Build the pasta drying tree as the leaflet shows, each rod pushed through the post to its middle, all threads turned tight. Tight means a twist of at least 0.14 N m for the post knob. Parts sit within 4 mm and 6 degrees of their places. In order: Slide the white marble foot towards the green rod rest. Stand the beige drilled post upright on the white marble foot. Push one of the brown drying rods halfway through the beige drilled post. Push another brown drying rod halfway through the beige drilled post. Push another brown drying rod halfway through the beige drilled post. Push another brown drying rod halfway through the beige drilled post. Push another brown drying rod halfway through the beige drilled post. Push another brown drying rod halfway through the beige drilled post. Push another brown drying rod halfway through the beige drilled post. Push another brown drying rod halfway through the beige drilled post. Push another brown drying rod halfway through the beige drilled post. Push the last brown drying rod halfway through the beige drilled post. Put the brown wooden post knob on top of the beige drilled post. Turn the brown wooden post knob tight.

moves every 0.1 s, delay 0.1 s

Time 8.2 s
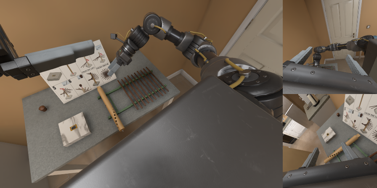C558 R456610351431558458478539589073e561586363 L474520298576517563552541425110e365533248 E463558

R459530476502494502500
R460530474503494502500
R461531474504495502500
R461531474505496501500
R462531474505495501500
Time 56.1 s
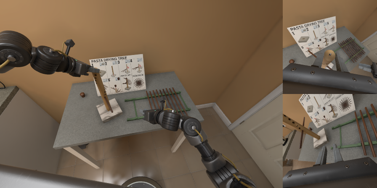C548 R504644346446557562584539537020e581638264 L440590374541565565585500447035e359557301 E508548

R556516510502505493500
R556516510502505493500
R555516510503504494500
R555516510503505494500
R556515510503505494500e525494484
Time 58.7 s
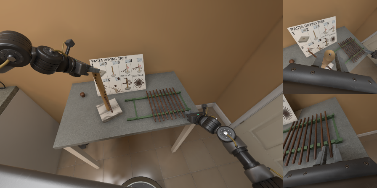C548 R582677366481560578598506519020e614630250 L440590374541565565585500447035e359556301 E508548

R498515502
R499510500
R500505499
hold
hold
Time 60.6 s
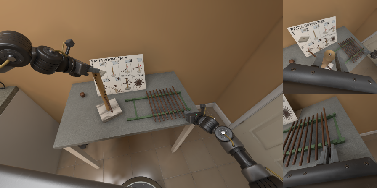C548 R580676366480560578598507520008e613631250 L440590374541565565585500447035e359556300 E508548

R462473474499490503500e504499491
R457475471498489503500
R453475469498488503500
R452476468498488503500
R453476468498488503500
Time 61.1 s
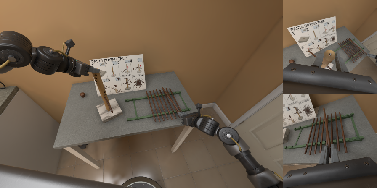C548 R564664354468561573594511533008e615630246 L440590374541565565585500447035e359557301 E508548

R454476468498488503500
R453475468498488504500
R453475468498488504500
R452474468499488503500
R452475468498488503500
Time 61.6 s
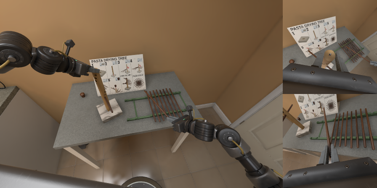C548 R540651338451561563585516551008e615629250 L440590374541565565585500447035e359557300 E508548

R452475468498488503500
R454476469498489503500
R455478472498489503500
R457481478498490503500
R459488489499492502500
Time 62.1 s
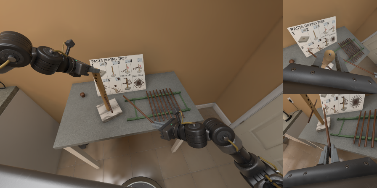C548 R516639322437559550572522566008e608628263 L440590374541565565585500447035e359557300 E508548

R464495501499495501500
R471500510
R478502514500499501500
R486502511
R493501506
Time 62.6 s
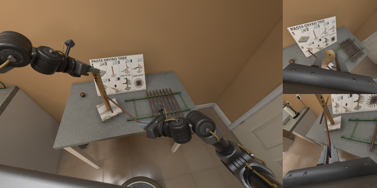C548 R496635321431558542565525572008e595628274 L440590374541565565585500447035e359557300 E508548

hold
hold
hold
R500499500
hold
R499499501
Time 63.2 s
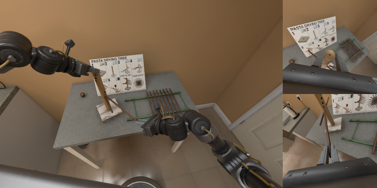C548 R494636323430558542565525572008e593629275 L440590374541565565585500447035e359557300 E508548

R498499503
R496499505
R495499506
R494499506e491501504
R494499506e491501503
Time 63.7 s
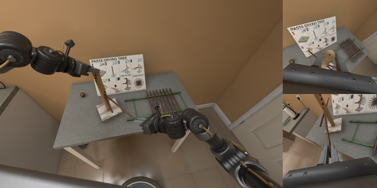C548 R493635325430558542564525572008e591629276 L440590374541565565585500447035e359557300 E508548

R496499504e494501502
hold
hold
hold
hold
R498500501
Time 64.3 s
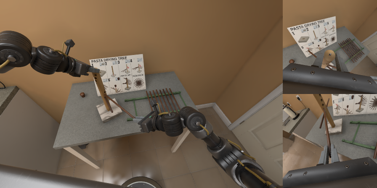C548 R491635327430558542564525572008e588629277 L440590374541565565585500447035e359557300 E508548

R495500504
R491500508
R487499512
R481499516
R477500520
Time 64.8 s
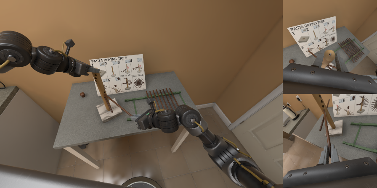C548 R487635330430558542564525572008e585628279 L440590374540565565585500447035e359556301 E508548

R473500524
R470499526
R469499527
R469499528
R471500526
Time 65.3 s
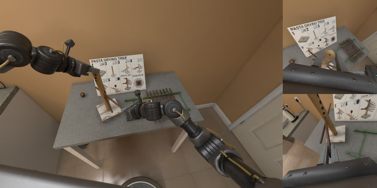C548 R472635344430558542564525572009e571625287 L440590374540565565585500447035e359556301 E508548

R475499523
R481499517e480493507
R488499511
R495499505
R499499501500500500515
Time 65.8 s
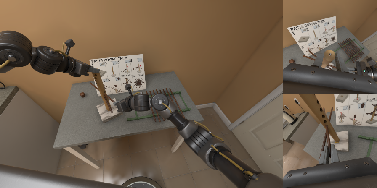C548 R462635353430558542564525572008e560620292 L440590374540565565585500447035e359556300 E508548

R501499500
hold
hold
hold
hold
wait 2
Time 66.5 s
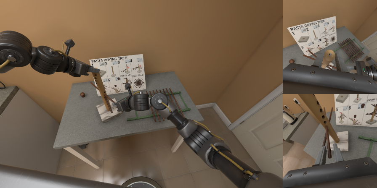C548 R461635353430558542564525572023e560620293 L440590374541565565585500447035e359556301 E508548

R501500499
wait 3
R504497497
R508493495
R516488491
R523484488500501500500
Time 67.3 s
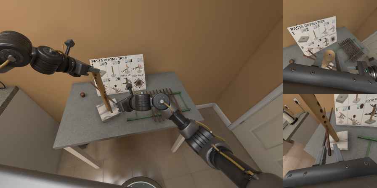C548 R463633352430558542564525572023e561620292 L440590374541565565585500447035e359556300 E508548

R532486488501502500500
R540492490501503499500e527505493
R547502495500506499500
R551511501500508499497
R553518505501509498500
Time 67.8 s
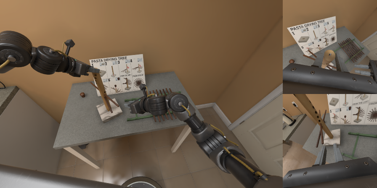C548 R483630348434558547569524568023e574623290 L440590374541565565585500447035e359557301 E508548

R553520505501509498500
R554521506501509498500e534512472
R554521506501510498500
R553521506501510498500
R553521506501509498500
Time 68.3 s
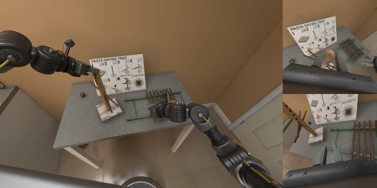C548 R508639351444560557580520557020e592628276 L440590374541565565585500447035e359556300 E508548

R554521506501509498500
R554520506502510498500
R555521506502510498500e522503468
R553521505501510499500
R554521506501510499500
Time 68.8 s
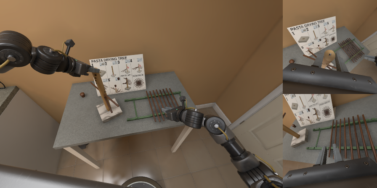C548 R538652354457560568589516542020e607630261 L440590374541565565585500447035e359557300 E508548

R555520506501510498500
R554520506501510498500
R554521506502510498500
R548522506502509498500
R542522506501508498500e503501488
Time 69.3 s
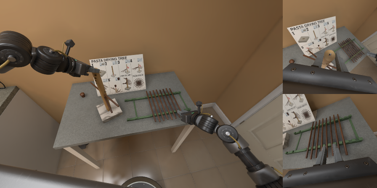C548 R563662357470560574595513527020e616628249 L440590374541565565585500447035e359557300 E508548

R530524507501506499500e498504493
R517523507e494505498
R506518506500502499500
R501512504
hold
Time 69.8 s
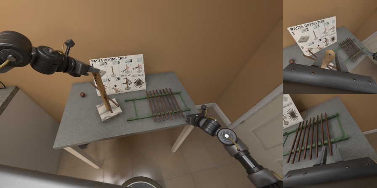C548 R577673361478560577598511519020e616630246 L440590374540565565585500447035e359556300 E508548

R499502500
hold
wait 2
R499502502
R498504505
R497508507
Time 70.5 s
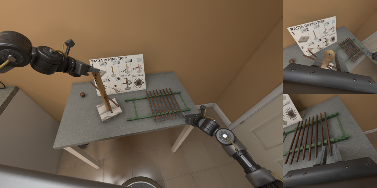C548 R576675361478560577598511519020e614630247 L440590374541565565585500447035e359556301 E508548

R497511507
R497513505
R497513501
R499511499
R499507499
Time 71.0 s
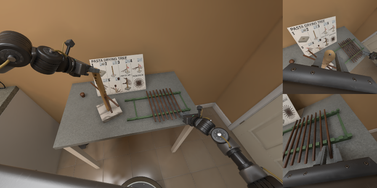C548 R575680364478560577598511519020e611632250 L440590374541565565585500447035e359556300 E508548

R500504500
hold
hold
R500499499500500500479
hold
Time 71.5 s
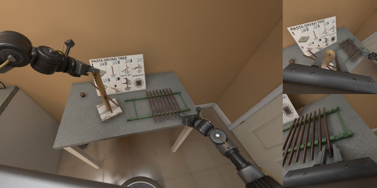C548 R575683364478560577598511519020e610632250 L440590374541565565585500447035e359556300 E508548

hold
hold
hold
hold
R500500500
hold
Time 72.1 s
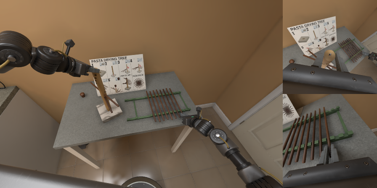C548 R575682364478560577598511519008e610632250 L440590374541565565585500447035e359556300 E508548

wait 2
R500496500
R500491500
R498482499500499500500
R493476496500497500500
R485470492501493500500
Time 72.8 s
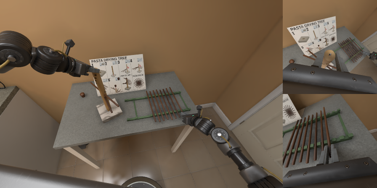C548 R574678364478560577597511520008e611631250 L440590374541565565585500447035e359556300 E508548

R476468488501488499500
R468467485501484499500
R464467483501482499500e509491508
R462467482501481498500
R461467481502480498500
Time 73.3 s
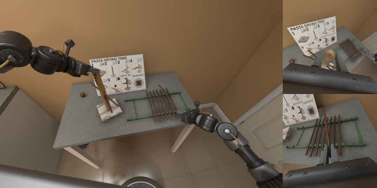C548 R561663358463559572591509539008e617627252 L440590374540565565585500447035e359557301 E508548

R461468480501480499500
R461468480501480499500
R461467480501480498500
R461467480501480498500
R461467480501481499500
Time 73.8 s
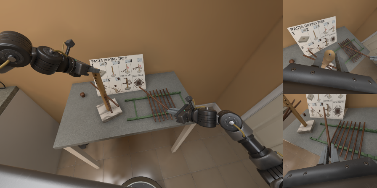C548 R541646348443559557573504568008e620621262 L440590374540565565585500447035e359557301 E508548

R462468480501481499500
R461471482501482499500
R462476486501484498500
R463485494500488499500
R465493502500492500500
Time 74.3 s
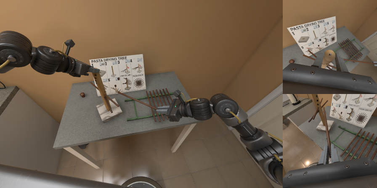C548 R520630339429560537546500589008e615614278 L440590374540565565585500447035e359557301 E508548

R470500507500496500500
R477502508
R485502506
R492500503
R497500501
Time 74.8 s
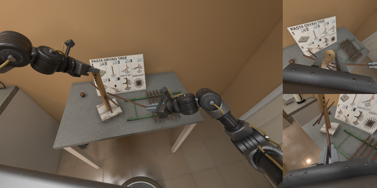C548 R507630342427560533541500591008e605613287 L440590374541565565585500447035e359557300 E508548

hold
hold
hold
R498500501
R495500502
R493500503
